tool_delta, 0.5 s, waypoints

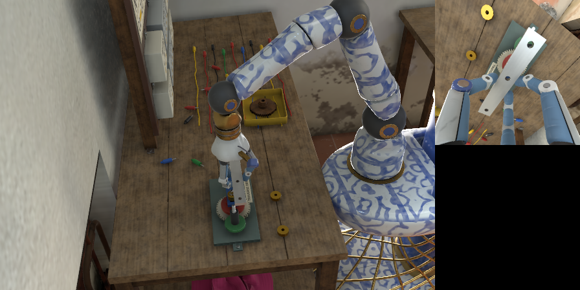R -33 906 874, 2 100 -2, -100 2 -7, 30, tips 0 -27 146, 16 12 145, -17 12 144. Base. Camera 1037, -6 67 74, 100 8 0

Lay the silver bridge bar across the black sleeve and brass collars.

R495515508499500500485t500510497i496495498m503494499 B501499500
